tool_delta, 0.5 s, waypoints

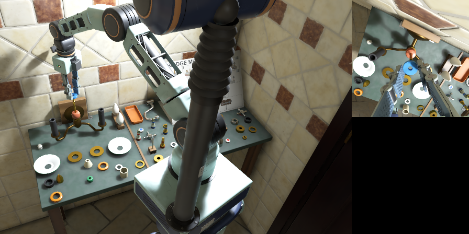R -349 819 1020, 0 100 0, 43 0 90, 31. Base. Camera 1049, 6 67 74, 100 -9 0

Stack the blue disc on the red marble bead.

R506503507500501500495 B500500500
